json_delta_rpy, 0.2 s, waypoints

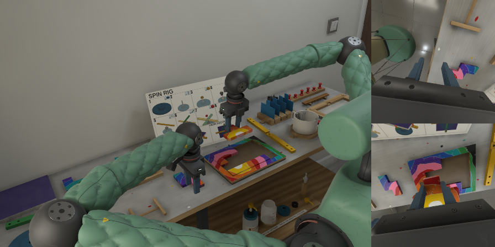R 636 -168 176, 12 -3 -99, -21 -98 1, 38. L 549 150 112, 0 0 -100, 98 -21 0, 45. Base. Camera -147 741 889, 66 -56 -50, -67 -74 -7

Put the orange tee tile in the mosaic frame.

{"right": {"position": {"x": -1.7, "y": 16.3, "z": -34.1}, "rotation": {"roll": 0.4, "pitch": 0.1, "yaw": 0.0}, "grip": 0.25}, "left": {"position": {"x": 0.0, "y": -0.1, "z": 0.3}, "grip": 0.40}}
